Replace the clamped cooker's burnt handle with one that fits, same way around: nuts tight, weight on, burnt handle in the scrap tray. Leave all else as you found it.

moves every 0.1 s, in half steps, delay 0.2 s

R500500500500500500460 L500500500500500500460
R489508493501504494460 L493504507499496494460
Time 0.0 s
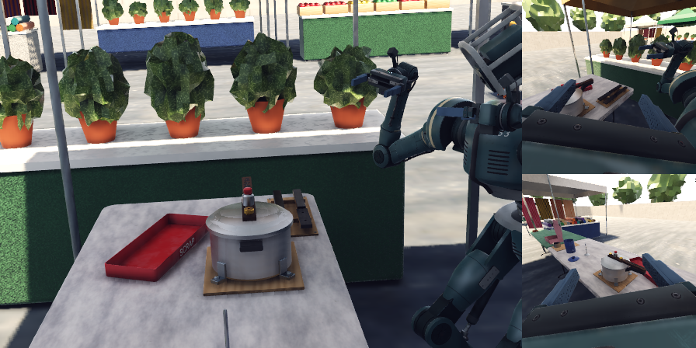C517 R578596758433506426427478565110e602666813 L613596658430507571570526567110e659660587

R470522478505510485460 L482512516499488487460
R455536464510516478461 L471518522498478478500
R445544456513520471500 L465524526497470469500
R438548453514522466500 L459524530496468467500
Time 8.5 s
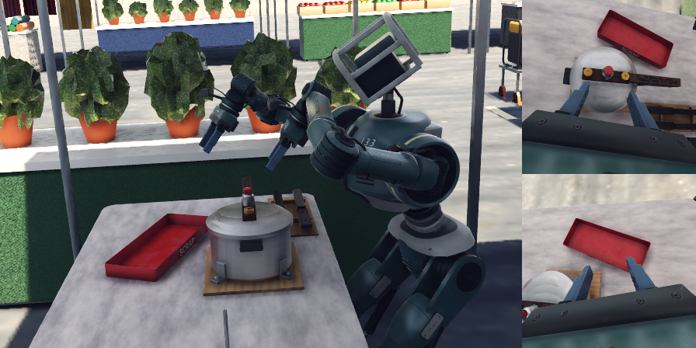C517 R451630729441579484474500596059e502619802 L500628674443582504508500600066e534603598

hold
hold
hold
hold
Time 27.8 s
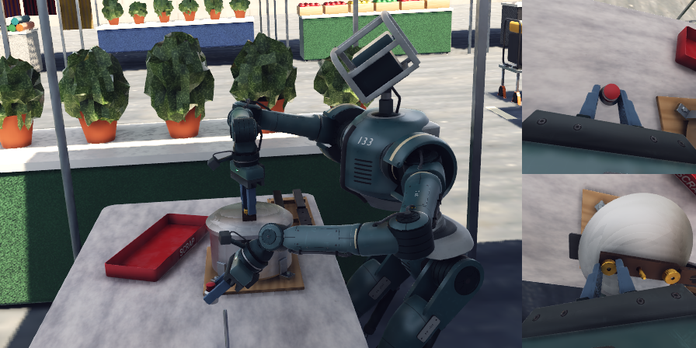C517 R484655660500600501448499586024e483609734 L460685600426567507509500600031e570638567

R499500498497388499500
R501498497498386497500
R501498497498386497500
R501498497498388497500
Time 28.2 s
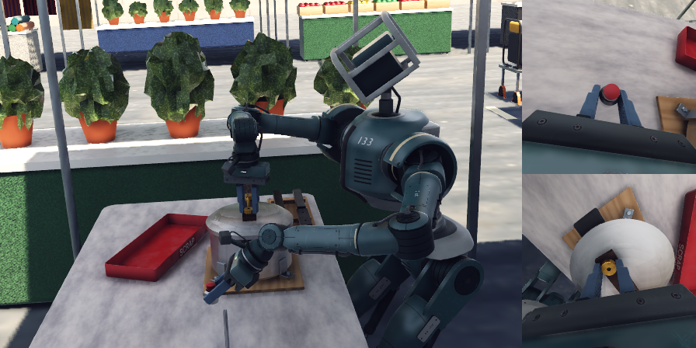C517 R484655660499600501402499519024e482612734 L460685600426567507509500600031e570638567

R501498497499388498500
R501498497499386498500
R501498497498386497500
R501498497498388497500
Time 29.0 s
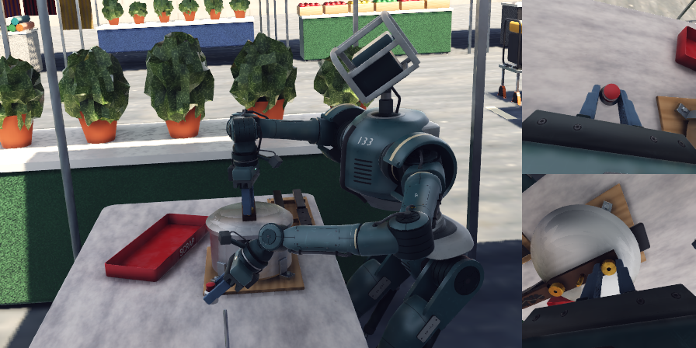C517 R484655660500600500491500400024e482616733 L460685600426567507509500600031e570638567

R502498499499386498500
R502498499499388498500
R502498499499390498500
R502498499499414498500
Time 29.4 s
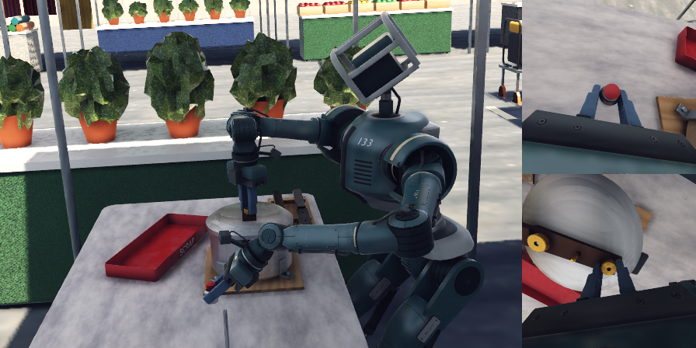C517 R484655660500600500560500420024e482615733 L460684600426567507509500600031e570637567

R502498499499456498500
hold
hold
R500498500499546498510
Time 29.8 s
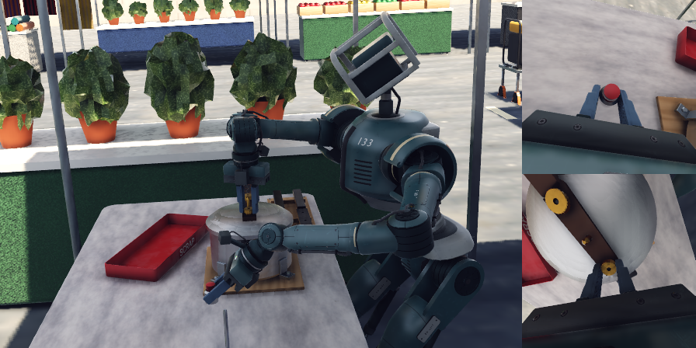C517 R484655660499600500595501468024e482617733 L460684600426567507509500600031e570637567

R500498500500592500500
R500500500500610500500
R500502500500610500500
R500502500500612500500
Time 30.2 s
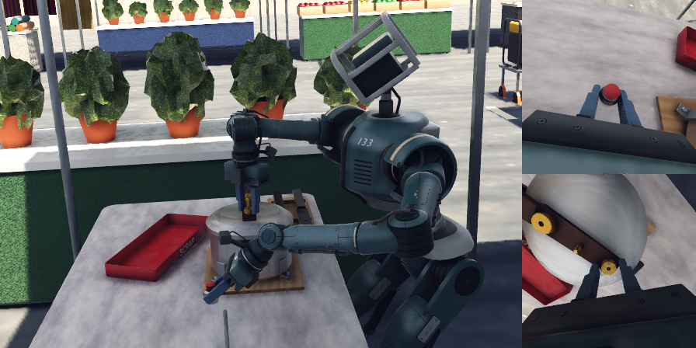C517 R484655660500600500573501431034e482616733 L460684600426567507509500600031e570637567

R500500500500614500500
R500498500500614500500e503480505
R500500500501612502500
R500500500501612502500
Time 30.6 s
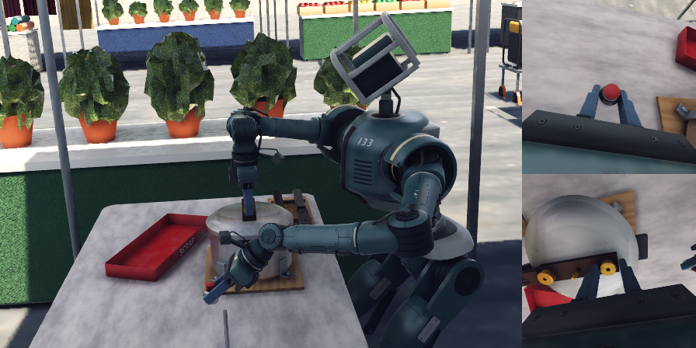C517 R484655660500600500498500400034e482614733 L460685600426567507509500600031e570637567

R500500500500612500500
R500500500500612500500
R501500502500612500500
R500500500501612502500
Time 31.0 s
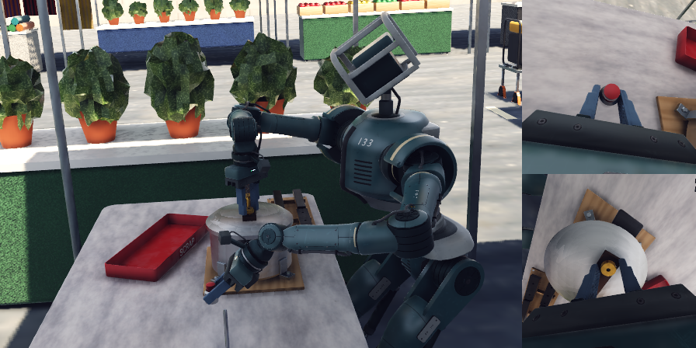C517 R484655660500600500424500435034e483611734 L460684600426567507509500600031e570637567

R500500500501614502500
R500500500500612500500
R500500500500612500500
R500500500500612500500
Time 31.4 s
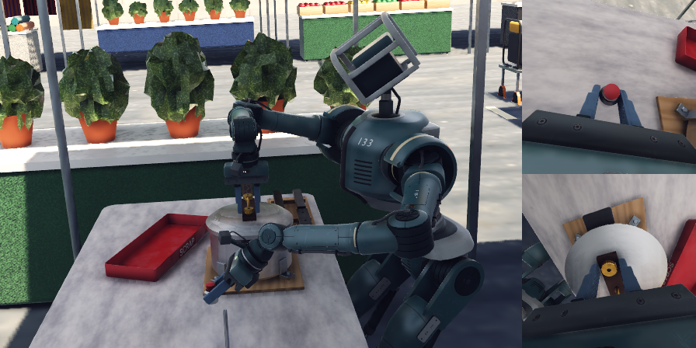C517 R484655660500600500401500512034e483608734 L460684600426567507509500600031e570637567

R500500500501612502500
R500498500501612502500e507478500
R500500500500614500500
R501500502500614500500
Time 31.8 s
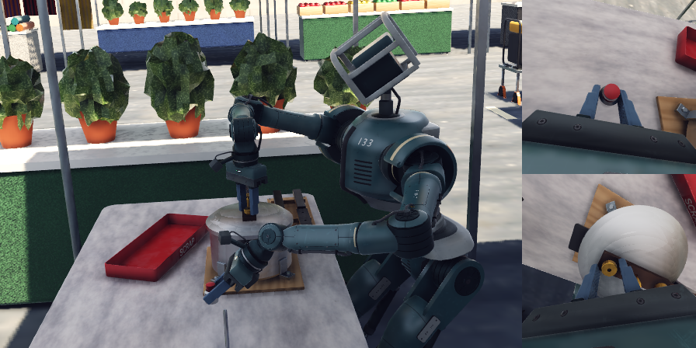C517 R484655660500600500442500582034e484605734 L460684600426567507509500600031e570637567

R501500502500612500500
R500500500503612501500
R500500500503612501500e511474495
R500500500501612502500
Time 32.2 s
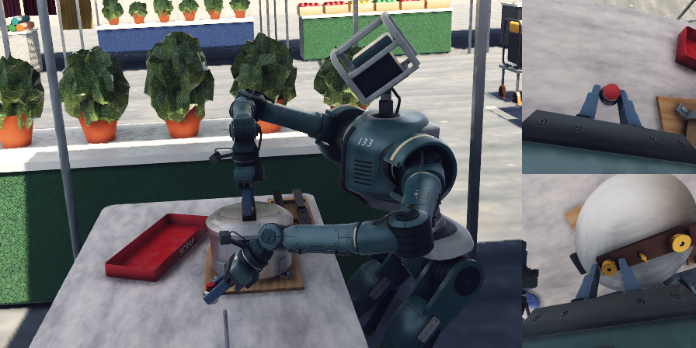C517 R484655660500600500512501599034e486601735 L460684600426567507509500600031e570637567

R500498500500596500466
R500500500500518500500
R500500500500436500500
R500500500499396498500
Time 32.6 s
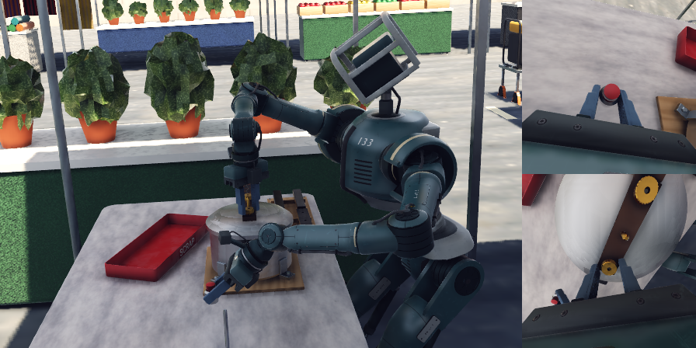C517 R484655660500600500580500560029e488596734 L460684600426567507509500600031e570637567

R499500498499388498500
R499500498497388499500
R499500498497388499500
R499500498499388498500
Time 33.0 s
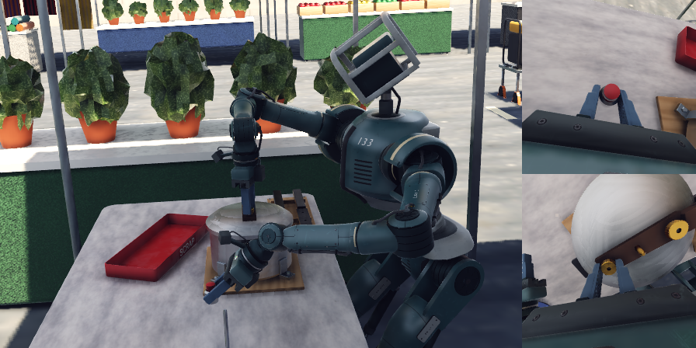C517 R484655660500600500519500598024e486600734 L460684600426567507509500600031e570637567

R499500498499388498500
R499500498497388499500
R499500498497388499500
R499500498499386498500
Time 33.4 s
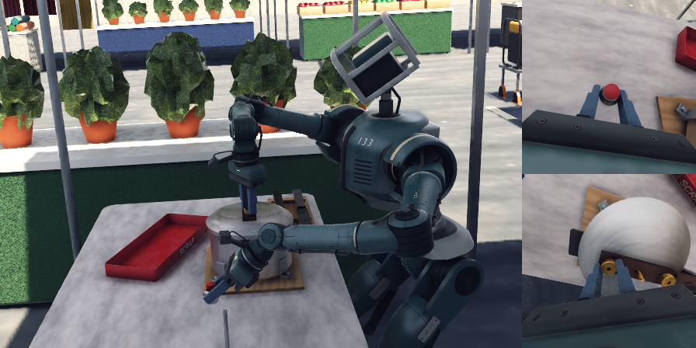C517 R484655660500600501440499580024e485604734 L460684600426567507509500600031e570637567

R498500497499386498500e497512499
R500500496498388497500
R501500497498388497500
R501500497498386497500
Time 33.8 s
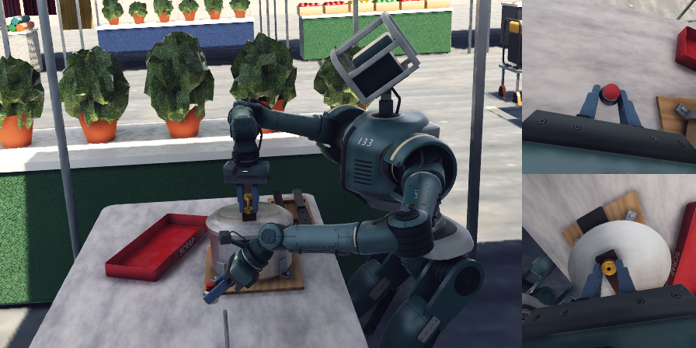C517 R484655660499600501400499509024e484608734 L460684600426567507509500600031e570637567

R501500497498386497500
R501500497498388497500
R501500497499388498500
R501498497499388498500
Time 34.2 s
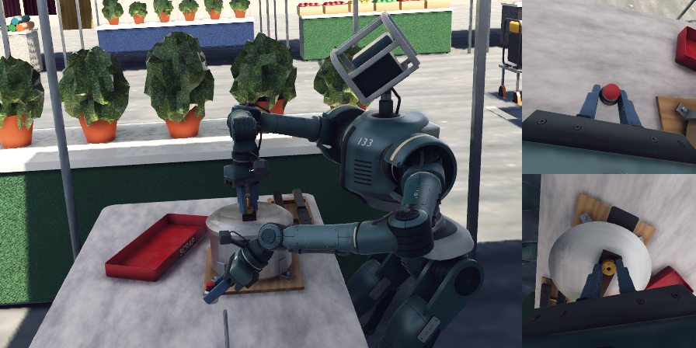C517 R484655660500600500427500432024e483611734 L460684600426567507509500600031e570637567

R501498497499386498500
R501498497499386498500
R501498497499388498500
R502498499499388498500
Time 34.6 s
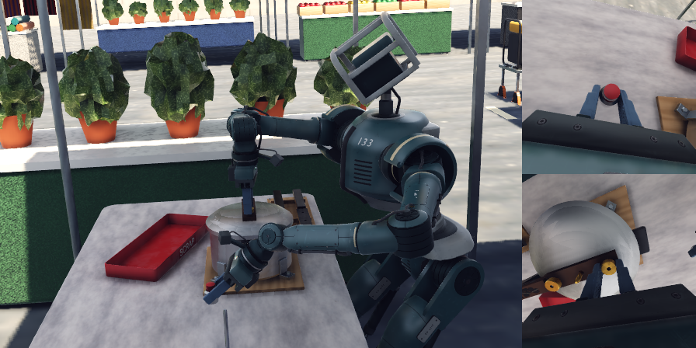C517 R484655660499600500502500400024e482614733 L460684600426567507509500600031e570637567

R502498499499388498500
R502498499499388498500
R502498499499396498500
R502498499499436498500
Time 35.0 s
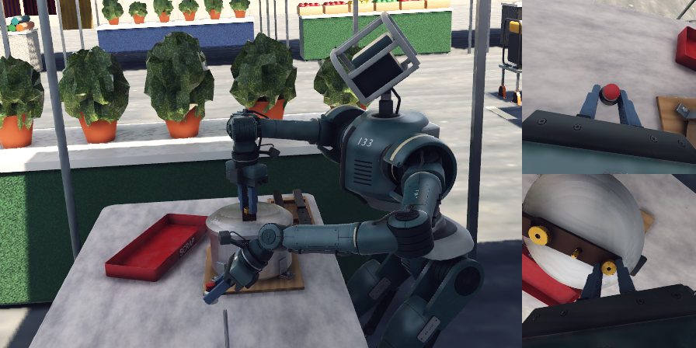C517 R484655660499600500568501426024e482616733 L460685600426567507509500600031e570637567

R500498500499476498500
hold
hold
R500500500499546498510e501490502
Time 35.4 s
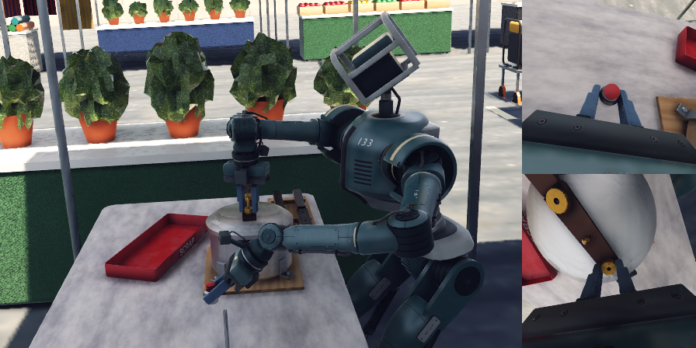C517 R484655660499600500595501468024e482617733 L460684600426567507509500600031e570637567

R500500500500592500500
R500500500500610500500
R502500499500610500500
R500500500500612500500
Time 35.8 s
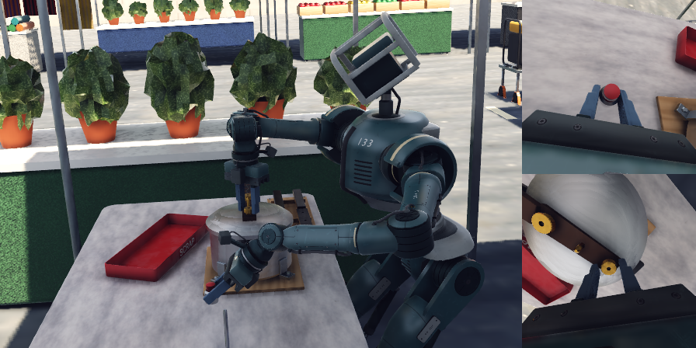C517 R484655660499600500579501439034e482616733 L460685600426567507509500600031e570637567

R500500500500612500500
R500500500500612500500
R500500500500614500500
R500500500500614500500
